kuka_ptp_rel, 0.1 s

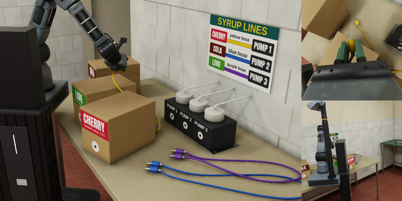R joints 97 17 125 -114 -56 -133, 155 -391 266, 74 -17 -65, -22 -97 0, 20. Torso joints 579. Base. Camera -1384 -701 751, 92 10 -39, 11 -99 0

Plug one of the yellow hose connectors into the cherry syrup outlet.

PTP_REL {A1 -0.26, A2 -0.03, A3 0.04, A4 0.11, A5 0.22, A6 0.08}
GRIP(0.0)
SET_base({forward -10.7, left 0.0, turn_left -0.18})
